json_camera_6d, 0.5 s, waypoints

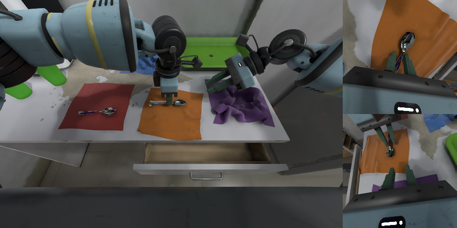R 137 -97 433, -77 36 53, -1 -83 55, 28. L -8 -55 448, 0 54 84, 4 84 -54, 20. Base. Head 0 57. Camera 496, 0 -54 -84
{"right": {"position": [0.137, -0.097, 0.433], "rotation": [-0.643, -0.418, -0.642, -0.009, -0.834, 0.552], "gripper": 0.028}, "left": {"position": [-0.008, -0.055, 0.448], "rotation": [0.999, -0.033, 0.019, 0.038, 0.839, -0.543], "gripper": 0.020}, "base": [0.000, 0.000, 0.000], "head": [-0.002, 1.001]}

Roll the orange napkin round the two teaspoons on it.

{"right": {"position": [0.136, -0.097, 0.433], "rotation": [-0.643, -0.418, -0.642, -0.009, -0.834, 0.552], "gripper": 0.031}, "left": {"position": [-0.008, -0.059, 0.442], "rotation": [0.999, -0.033, 0.019, 0.038, 0.839, -0.543], "gripper": 0.024}, "base": [0.000, 0.000, 0.000], "head": [-0.004, 0.999]}
